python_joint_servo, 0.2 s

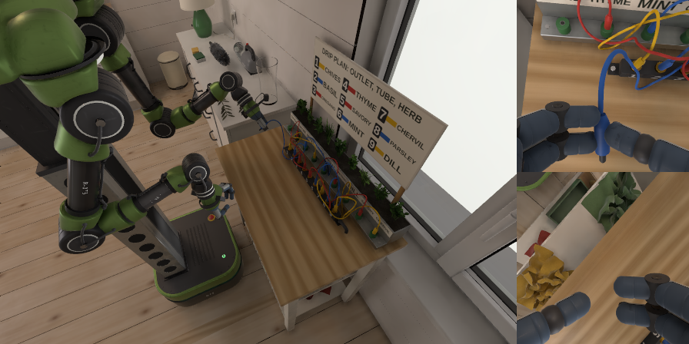R joints -7 -40 142 -18 -103 -43, 270 -207 839, 45 22 -87, 52 72 45, 18, tips 0 -18 130, 12 17 131, -12 17 131. L joints -15 3 118 35 -86 103, 530 44 910, 43 -4 -90, -4 -100 3, 3, tips 0 10 126, 12 -11 129, -12 -11 129. Torso joints 600. Base. Camera 244 -739 1608, 18 62 -77, 92 -38 -9
right.servo_j([-0.125, -0.706, 2.484, -0.308, -1.800, -0.753])
right.gripper.move(0.018)
right.move_thumb(0.000, -0.018, 0.130)
right.move_index(0.012, 0.017, 0.131)
right.move_middle(-0.012, 0.017, 0.131)
left.servo_j([-0.263, 0.046, 2.057, 0.612, -1.506, 1.790])
left.gripper.move(0.003)
left.move_thumb(0.000, 0.010, 0.126)
left.move_index(0.012, -0.011, 0.129)
left.move_middle(-0.012, -0.011, 0.129)
torso.move(0.600)
base.move(0.000, 0.000, 0.000)

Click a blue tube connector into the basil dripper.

right.move_middle(-0.012, 0.016, 0.131)
left.servo_j([-0.164, 0.165, 1.912, 0.632, -1.541, 1.638])
left.gripper.move(0.000)
left.move_thumb(0.000, -0.003, 0.117)
left.move_index(0.012, 0.002, 0.122)
left.move_middle(-0.012, 0.002, 0.122)
